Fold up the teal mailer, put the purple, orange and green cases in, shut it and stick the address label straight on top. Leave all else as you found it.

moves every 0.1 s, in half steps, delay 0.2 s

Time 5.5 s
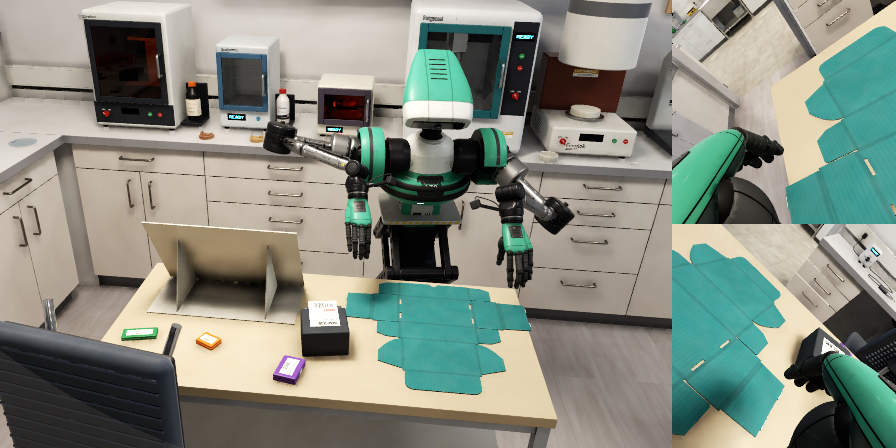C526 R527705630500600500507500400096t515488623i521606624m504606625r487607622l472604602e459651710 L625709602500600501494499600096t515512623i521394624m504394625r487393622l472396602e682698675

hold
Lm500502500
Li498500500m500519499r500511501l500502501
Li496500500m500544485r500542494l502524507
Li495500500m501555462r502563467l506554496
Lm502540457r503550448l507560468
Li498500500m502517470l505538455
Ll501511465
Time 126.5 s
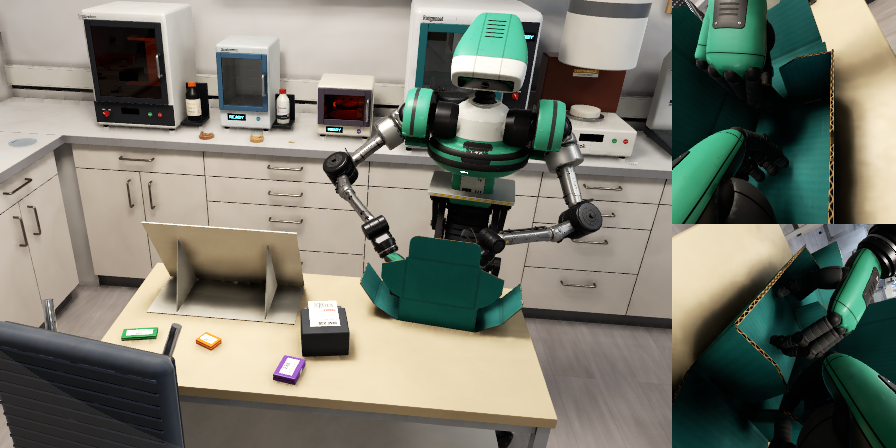C526 R555733601489588454597499476000t518537606i519551608m506545563r490543556l478542551e510675704 L589734606502600501595498532065t515493625i521413625m504413626r487412621l473411609e689687644

L512424490501516515500
L531438490501530528500
L564450493500538536500
L589460494498540540500
L597494497498540540500
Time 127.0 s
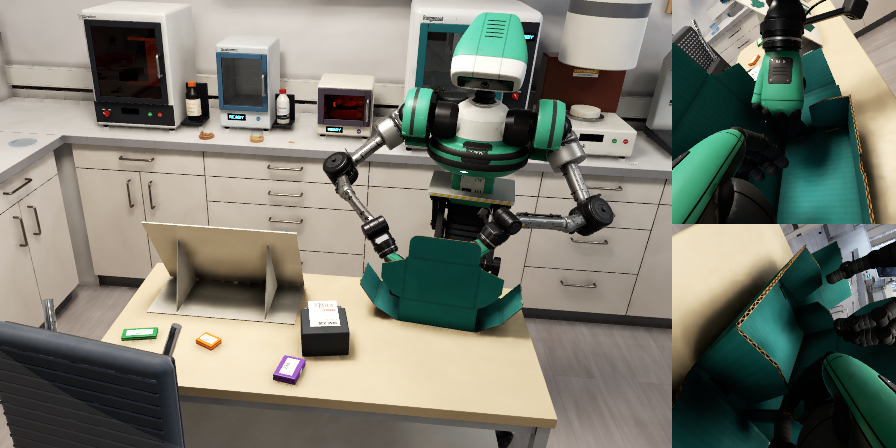C526 R555733601489588454597499476000t518537606i519551608m506545563r490543556l478542551e510675703 L595715604486599502598514515065t515493625i521413625m504413626r487412621l473410609e699682643

L590530498498540540500
L573548499501540539500
L554544498500536536500
L529528497499524525500
hold
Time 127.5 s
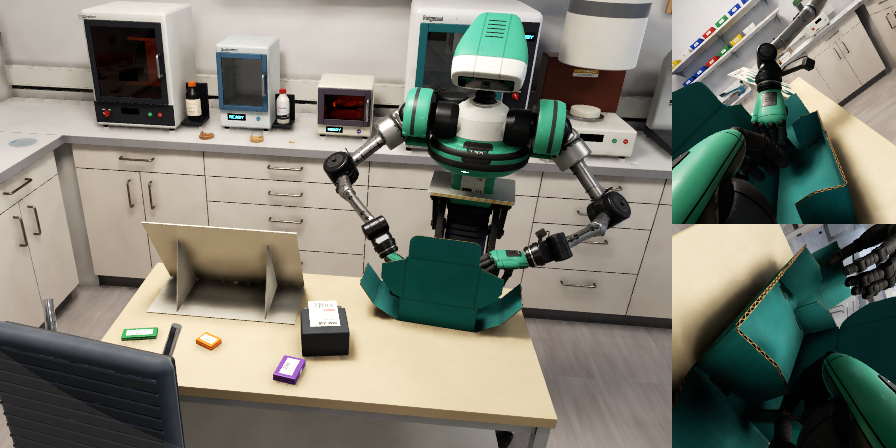C526 R555733601489588454597499475000t518537606i519551608m506545563r490543556l478542551e510675703 L614719604455589511587546483065t515493625i521413625m504413626r487412621l473410609e711684653

hold
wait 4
L498502499
hold
hold
hold
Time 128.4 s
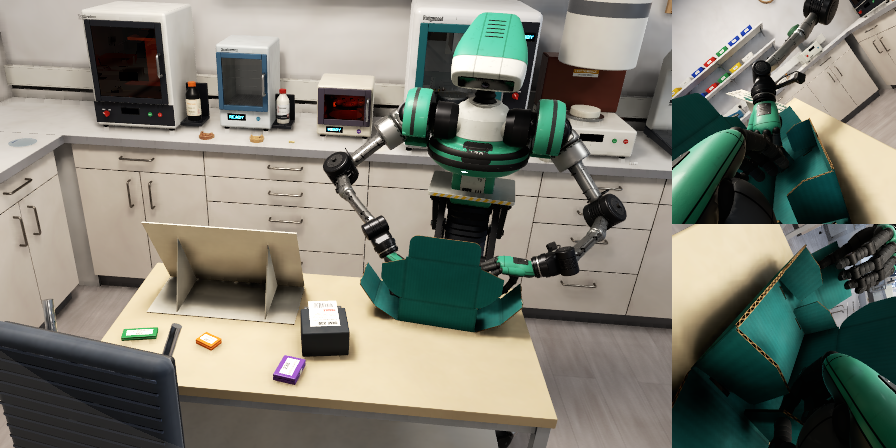C526 R555733601489588454597499475000t518537606i519551608m506545563r490543556l478542551e510675703 L615721604451587512584550479065t515493625i521413625m504413626r487412621l473410609e710685654

Lt505498500i500496500m500499500
Lt531481499i501484498m500489501r500496500
Lt552456486i503465489m500467498r499485499l497494498
Lt548435468i505455478m500447485r498465493l492481490
Lt516427455i504466480m500453481r496452479l490473482
Lt488443461i502483487m500473484r496462478l491475481
Lt482468479i501493493m500490491l495485487
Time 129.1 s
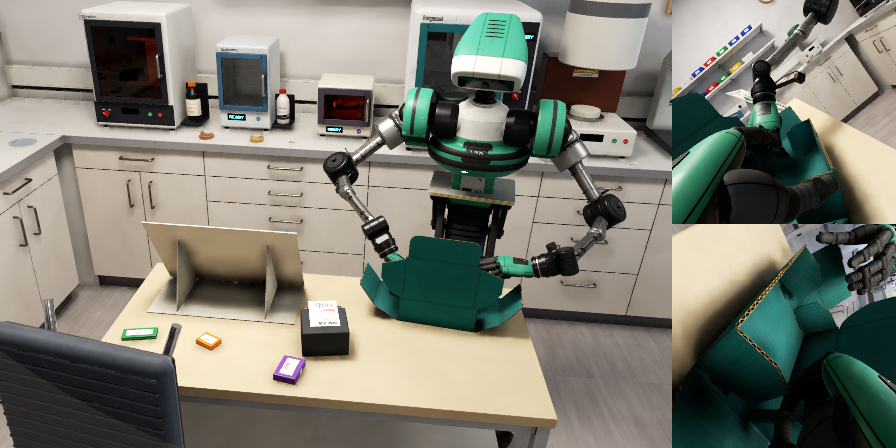C526 R555733601489588454597499475000t518537606i519551608m506545563r490543556l478542551e510675703 L615721604451587512584550479056t573440604i525371610m504368619r485385618l468399604e710685654

Lt489489493i501495494m500493493r499493493
Lt495497500i501496495l499497497
L498512499l500500499
L497534501i500499499
L496550501500498500500t498499500l500501500
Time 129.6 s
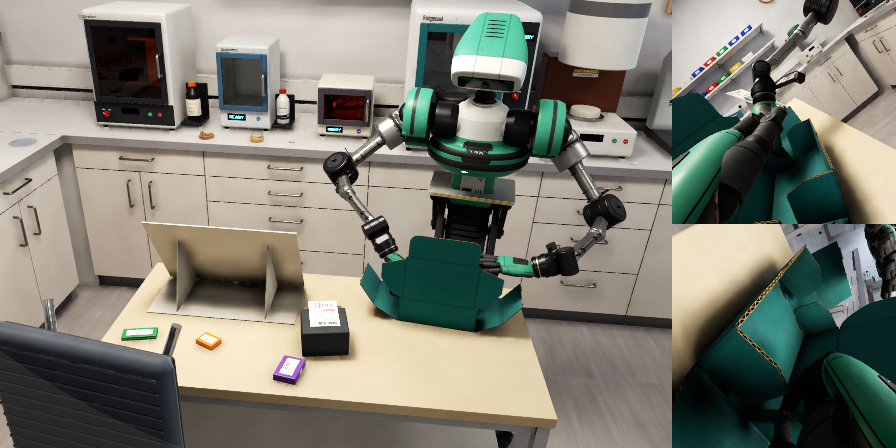C526 R555733601489588454597499475000t518537606i519551608m506545563r490543556l478542551e510675703 L615721604451587512584550479030t557397575i527357597m504346602r482355597l461379588e710685654

L495556502t500500499l499496495
L495556502500498500500
L495556502500498500500
L496550501
L497544501500498500500
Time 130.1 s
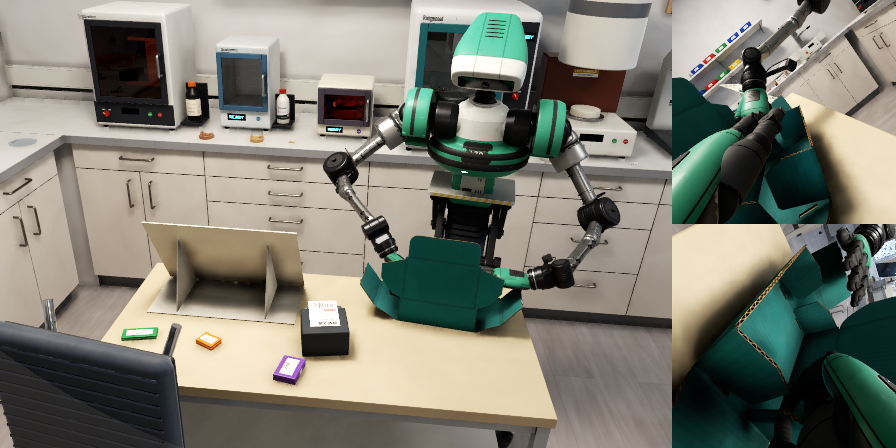C526 R555733601489588454597499475000t518537606i519551608m506545563r490543556l478542551e510675703 L614734605451586512584550480030t555396574i527357597m504346602r482355597l461380589e705689656

L496532494
L492518482
L487506472
L486504467503502499500t497499501
L488504474
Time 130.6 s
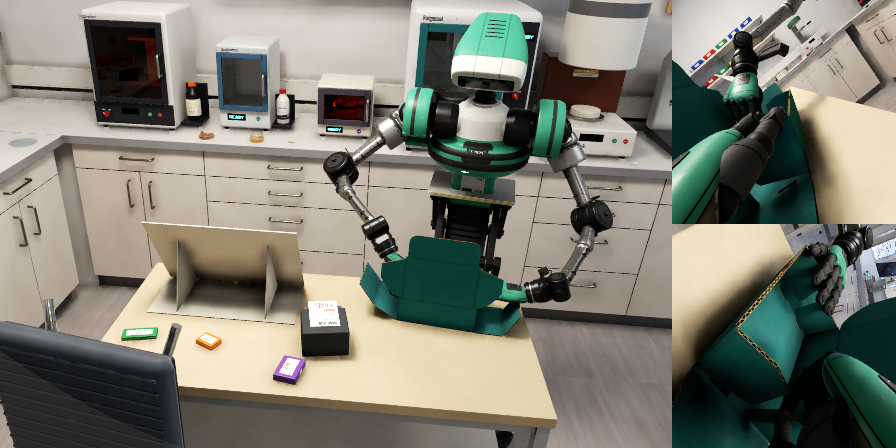C526 R555733601489588454597500475000t518537606i519551608m506545563r490543556l478542551e510675703 L613742603451586511584551481030t557396573i527357597m504346602r482355597l461380588e701691655

L493504485503502499500t499500502
Lt499501502
hold
Lt497500503
L498506495499502497500
